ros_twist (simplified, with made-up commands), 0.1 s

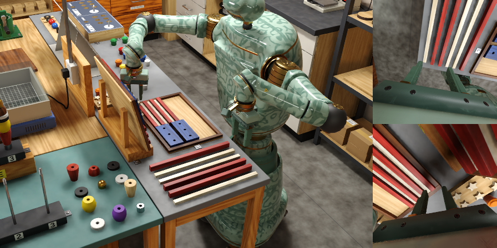R 520 -162 62, -2 -3 -100, 88 -47 0, 35. L 360 378 162, -1 0 -100, 1 -100 0, 60. Base. Camera 1143 1408 1101, -40 -72 -57, -88 47 3

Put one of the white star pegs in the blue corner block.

right_twist: {linear: {x: 0.071, y: -0.176, z: -0.012}, angular: {x: 0.09, y: -0.03, z: -0.37}}
right_gripper: {position: 0.035}
left_twist: {linear: {x: 0.000, y: 0.000, z: 0.000}, angular: {x: 0.00, y: 0.00, z: 0.00}}
left_gripper: {position: 0.060}
cmd_vel: {linear: {x: 0.000, y: 0.000}, angular: {z: 0.00}}
